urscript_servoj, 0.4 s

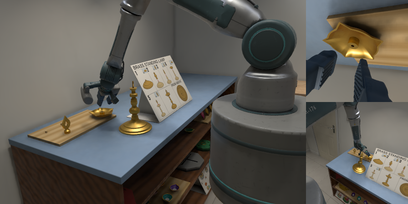R joints -10 56 97 55 -25 -32, 760 41 96, 69 -23 -69, 32 95 -1, 32. Torso joints 259. Base. Camera -176 711 439, 64 -71 -30, -75 -66 -3
servoj([-0.1753, 0.9690, 1.6892, 0.9624, -0.4416, -0.5592])
rq_move(165)
set_torso([0.259])
set_base([0.000, 0.000, 0.0000])

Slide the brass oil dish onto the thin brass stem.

servoj([-0.1439, 1.0868, 1.5417, 0.9712, -0.4020, -0.5933])
